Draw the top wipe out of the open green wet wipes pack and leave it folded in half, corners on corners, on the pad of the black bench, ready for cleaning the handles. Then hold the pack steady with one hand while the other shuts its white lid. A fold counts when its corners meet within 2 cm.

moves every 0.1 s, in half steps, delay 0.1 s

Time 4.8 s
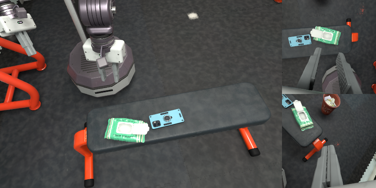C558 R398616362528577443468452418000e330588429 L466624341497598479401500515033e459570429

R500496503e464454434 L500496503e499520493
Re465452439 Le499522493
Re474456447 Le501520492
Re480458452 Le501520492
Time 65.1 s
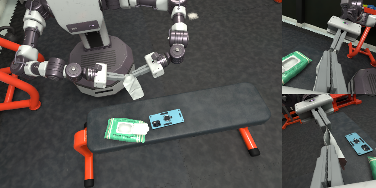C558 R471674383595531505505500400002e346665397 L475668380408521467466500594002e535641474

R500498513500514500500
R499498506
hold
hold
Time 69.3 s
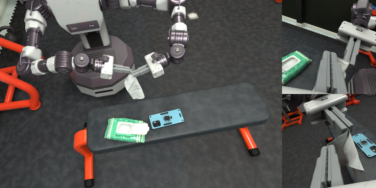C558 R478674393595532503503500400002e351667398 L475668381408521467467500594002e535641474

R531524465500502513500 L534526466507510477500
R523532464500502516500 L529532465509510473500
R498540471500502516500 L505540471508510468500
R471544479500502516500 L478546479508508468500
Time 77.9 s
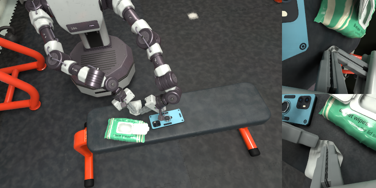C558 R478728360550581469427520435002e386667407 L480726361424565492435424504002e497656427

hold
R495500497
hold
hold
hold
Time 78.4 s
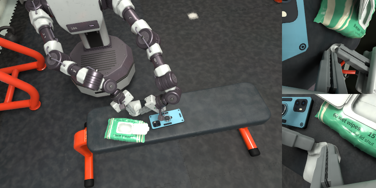C558 R477728358550581469427520435002e386666407 L480726361424565492435424504002e497656427

hold
R497502500492488506500
R497502500485476510500e506486498
R497504500481468512500
R496506501480468513500
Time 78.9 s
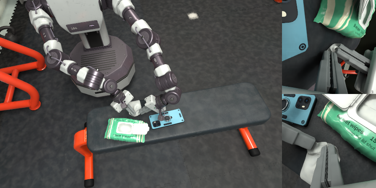C558 R477728358550581469434513426002e386665406 L480726361424565492435424504002e497656427

R496506501480468513500
R496506501480470513500
R496506501487480510500
R496506501495492504510
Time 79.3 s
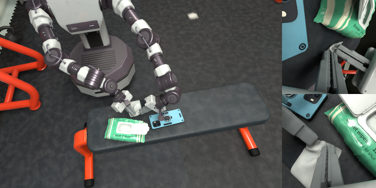C558 R477728358550581469450497413002e386663406 L480726361424565492435424504002e497656427

R492506499500500500507
R489504496503504500512
R489504496504506499500
R490504497506508498500
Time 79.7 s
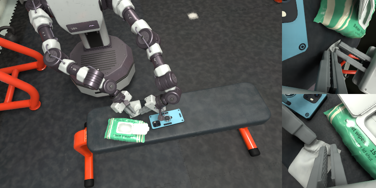C558 R476728357550581469450498414012e385663405 L480726361424565492435424504002e497656427

hold
hold
R494500502
R494494502
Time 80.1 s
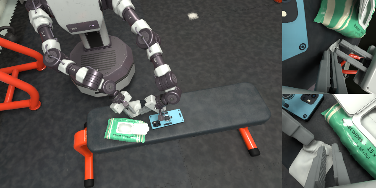C558 R476728357550581469447501415014e385663405 L480726361424565492435424504002e497656427

R494484505
R495474509
R495470514
R497472515
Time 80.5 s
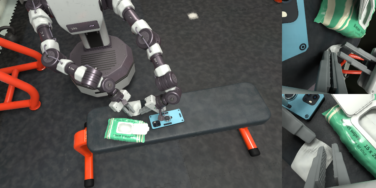C558 R475725358550581469447500415014e383662404 L480726361424565492435424504002e497656427

R499482511
hold
hold
hold
hold
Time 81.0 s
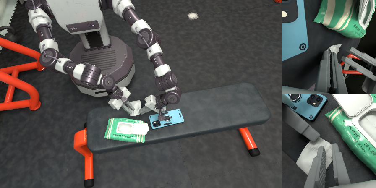C558 R475722359550581469447500415014e382661403 L480726361424565492435424504002e497656427

R485486504493496501497
R470472503487490500495 L498496504498500501500
R452458500481482502500 L499488508493504501500
R446454496477478503500e426482474 L500478513484508502500
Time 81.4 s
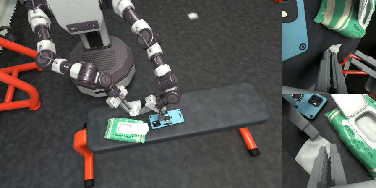C558 R471719360551579467451495413009e378661402 L480726361424564492435424505002e497656427

R454464493472476507500 L502466516475512504500
R466480489472476509500 L503458520469516506500
R473490485472478509500 L506454523467518506500
R472492481472480509503 L507450525465518507500
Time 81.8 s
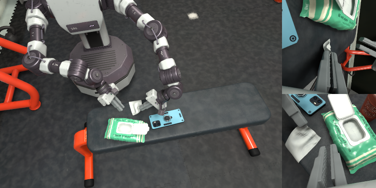C558 R463713358553575461467476409009e365657397 L481719364421560488439425525002e506651432

R471494482472478509503 L507448525464516506500
R472492481472478509503 L508446527464514506500
R472492481472478509495 L507446528462508504500
R472492481472478509500 L508446527461504502500
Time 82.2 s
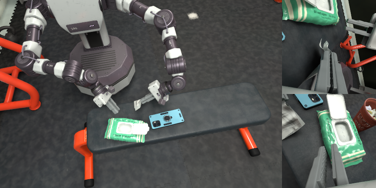C558 R457712354554570454483456412012e358656396 L483709369417553482446432549002e518645443

R472494481472478509500 L509444528460502501500
R472494481472480509494 L511442527460504501500
R474494483472480509500 L513440526461504502500
R474492483472478509500 L513442523461502502500
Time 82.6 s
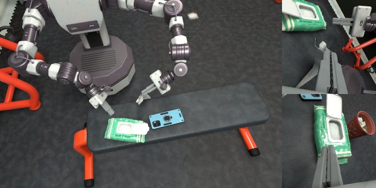C558 R452711350557565449500438421000e350656395 L485698375416546470447448567002e529644460

R474492483473478511500 L515446519463496501500
R478492484476482508500e472490499 L517448515464490500500
R481496489482486506500 L520450510466484499500
R487496493487490503500 L524452504469478499500
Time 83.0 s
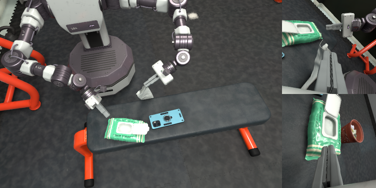C558 R447710346560559446515426434000e343654395 L488687378418536456444467576002e535644474

L526454500470474498500
R497498500497498500500 L527456499470474498500
L527458499468474497500
L530460499468474497500
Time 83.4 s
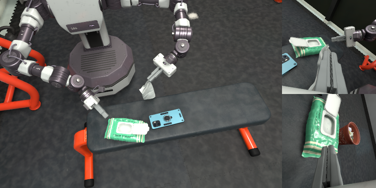C558 R446709345561558446518423438000e341654395 L494678378428526436431484571002e539646488

L534462501470474498500
L535466503473474498500
L537472502480468498500
L537478502489464499500
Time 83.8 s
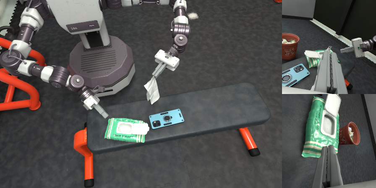C558 R446710345561558446518423438000e341654395 L501671378442513419419498558002e540647499

L538482503497462500500
L541486504500460500500
L543488507500460500500
L545492508499460498500
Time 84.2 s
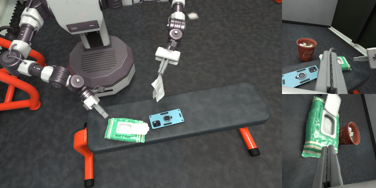C558 R446710345561558446518423438000e341654395 L509668378466511406406500534002e540646506

L545494508500460500500
L546494510500460500500
L547494511500460500500
L545496513500462500500
